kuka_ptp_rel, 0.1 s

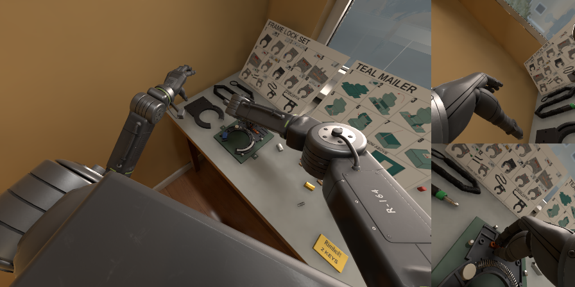R joints 75 -12 -107 51 47 -81 109, 595 69 817, 5 -3 -100, 83 -56 6, 5, tips 12 28 105, 21 44 106, 5 46 105, -9 36 47, -18 35 43. L joints -4 29 11 131 18 -46 15, 520 312 997, 70 0 -71, -71 -1 -70, 81, tips 13 10 103, 18 -89 104, 3 -90 105, -11 -90 102, -24 -88 86. Torso joints 709. Base. Camera 117 30 1365, 49 22 -84, 40 -91 0

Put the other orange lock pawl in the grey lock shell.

R: PTP_REL {A1 -0.23, A2 -0.14, A3 -0.09, A4 -0.53, A5 -0.09, A6 0.33, A7 -0.14}
R: GRIP(0.0)
